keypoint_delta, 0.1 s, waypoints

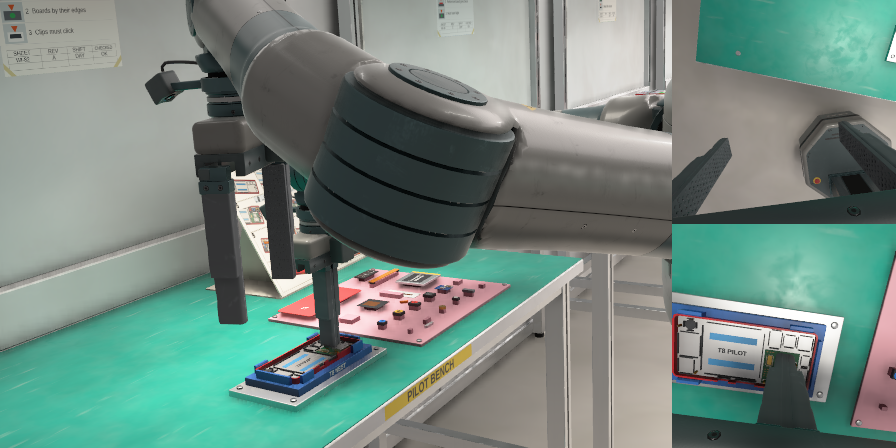R -41 439 1210, 0 100 0, 57 0 82, 0. L -90 229 782, 0 100 0, 27 0 96, 128. Camera 476, -2 22 98, 100 7 0

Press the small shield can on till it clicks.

R501522500497500496502500503 L499501500
